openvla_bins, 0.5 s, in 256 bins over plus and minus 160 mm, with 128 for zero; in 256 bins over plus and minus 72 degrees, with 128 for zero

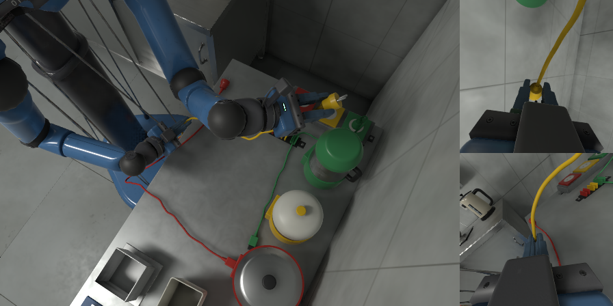R -144 -99 1149, 62 -58 52, 63 77 10, 5. L 202 -102 759, 93 -17 32, -25 -94 23, 27. Base. Camera 1174, -4 -33 -94

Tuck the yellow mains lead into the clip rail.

103 89 70 131 144 100 16 157 88 167 74 142 140 26 128 128 128
